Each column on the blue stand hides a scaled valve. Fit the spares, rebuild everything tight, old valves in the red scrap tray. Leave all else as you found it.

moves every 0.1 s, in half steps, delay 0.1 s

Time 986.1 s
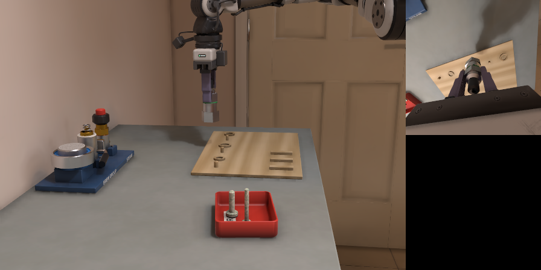C515 R500558549501600500527500596034e586488583

R403470440499498502500
R402470441500498500500
R402470441
R403470440502498501500
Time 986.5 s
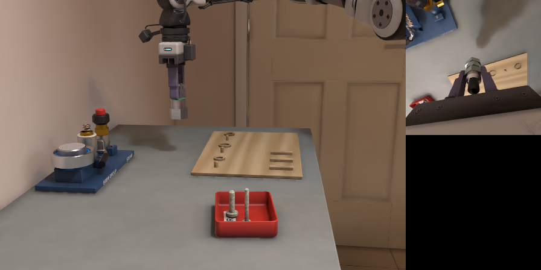C515 R480552537501600499526500597034e564487577

R403472440501498503500
R403472440
R402472441499498502500
R402470441499496502500
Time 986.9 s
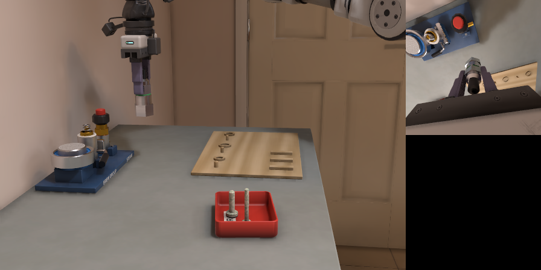C515 R461548525501600500525500597034e545486566

R404472442
R404476442
R411486446500498500500
R432502461
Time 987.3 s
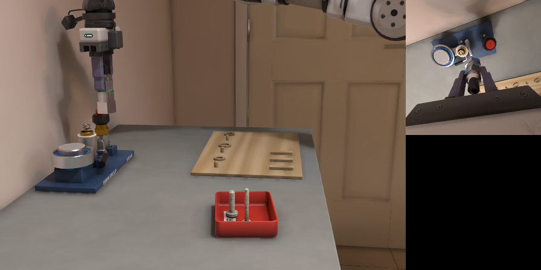C515 R441543513501600499523500597034e528487549

R458514477
R481512493
hold
hold
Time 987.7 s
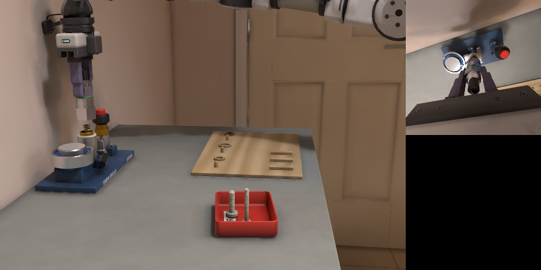C515 R434546508501600500523500597034e520489537

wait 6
R502494501
hold
hold
hold
R502514501
R502530501
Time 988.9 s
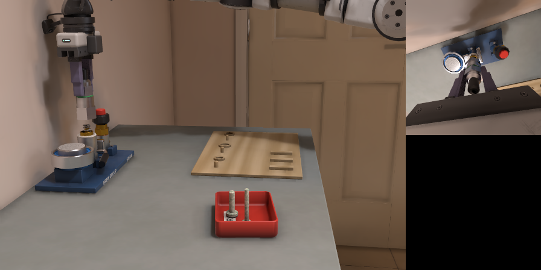C515 R434546508501600500523500597034e520489537

R501540503
R502534501
R502522501
R500510500500502500500
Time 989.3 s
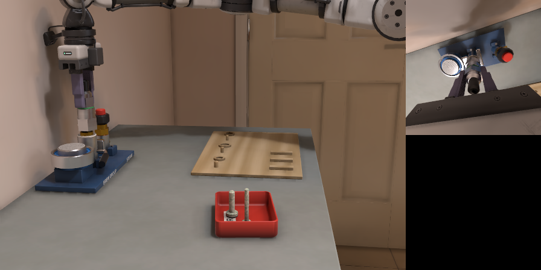C515 R434552509501600500523500597034e520493538

R500508500500518500500
R500506500500542500500
R502506501498574499500
R501506503499600497500
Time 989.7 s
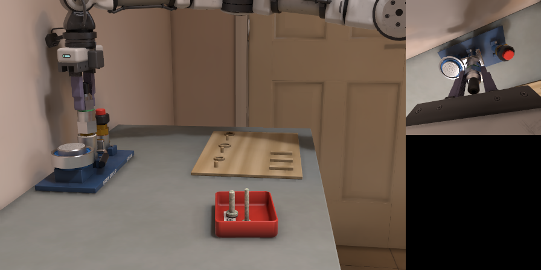C515 R434553508500600500530500595034e520493538

R502502501499612497500
R504498500498616499500
R504498500498616499500
R504498500498616499500
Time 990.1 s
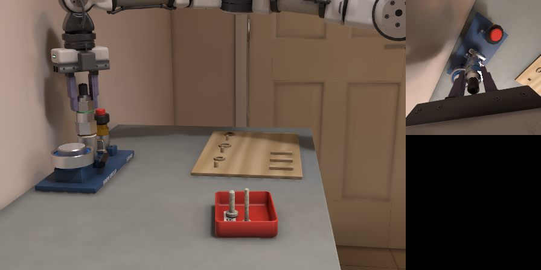C515 R434554509500600501588500548034e520492537

R504496500498616499500
R504496500498612499500
R504496500498590499500
R503498499497562501516
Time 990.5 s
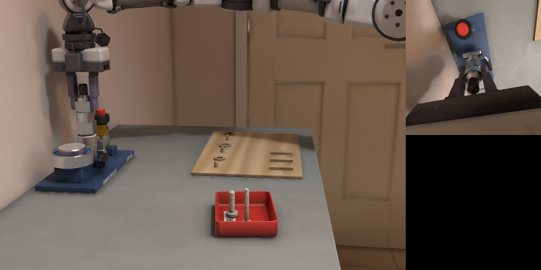C515 R434554509500600501598500481034e520491537

R503498499497532501500
hold
hold
hold
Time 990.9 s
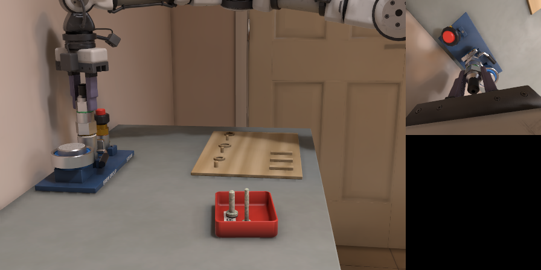C515 R434554509500600501584500446039e520490537

hold
R500502500498492499500
R500502500500454500500
R500500500500410500500
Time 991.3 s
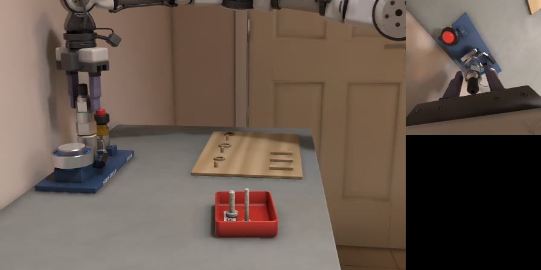C515 R434554509500600500585500448050e520490538

R500500500502384501500
R500500500502380501500
R500500500500378500500
R500500500500378500500
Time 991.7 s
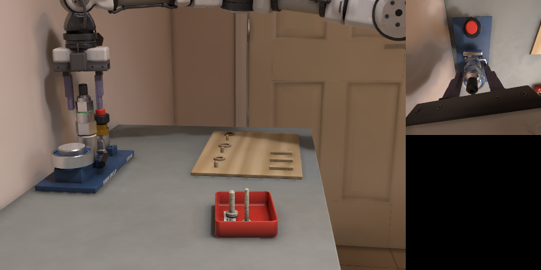C515 R434554509500600500599500514050e520492538

R500500500500378500500
R500500500502378501500
R500500500502378501500
R500500500500386500500
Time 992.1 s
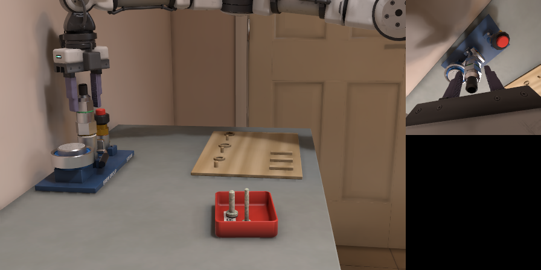C515 R434554509500600500556500583050e520493538

R500500500500424500500
hold
hold
R500500500500500500460
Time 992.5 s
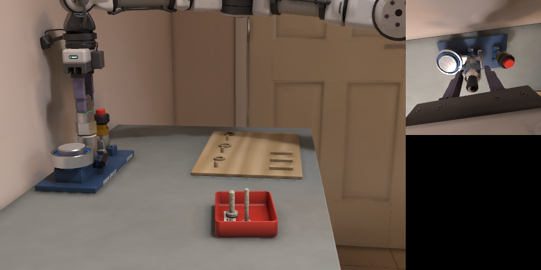C515 R434554509500600500505500600050e520494538

R500500500500500500460
R500500500500500500460
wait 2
R499500502500500500465
R499500502500508500500
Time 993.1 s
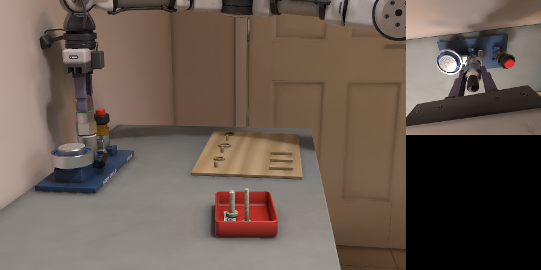C515 R434554508500600500504500600034e520494538

R499500502500544500500
R499500502500582500500
R499500502498608499500
R501500503498614499500
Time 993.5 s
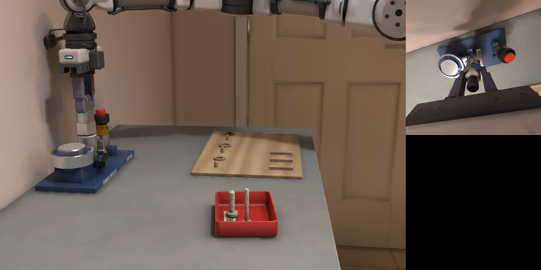C515 R434554508500600500530500595034e520494538

R500500504498614499500
R500500504498614499500
R500500504498614499500
R502500505498616499500
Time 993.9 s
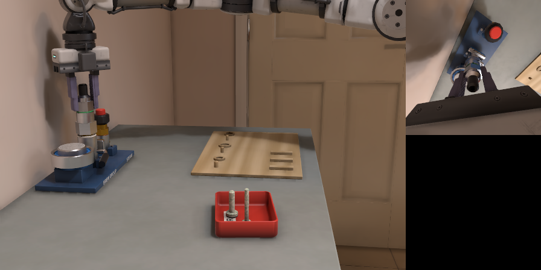C515 R434554508500600501588500548034e520492538

R502500505498616499500
R504500506498610499500
R504500506498588499500
R505500504498562499516
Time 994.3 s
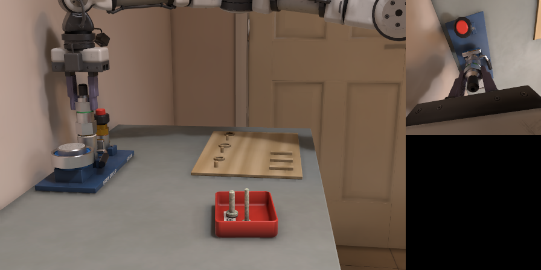C515 R434554508500600501596500473034e520491537

R505500504498534499500
hold
hold
hold
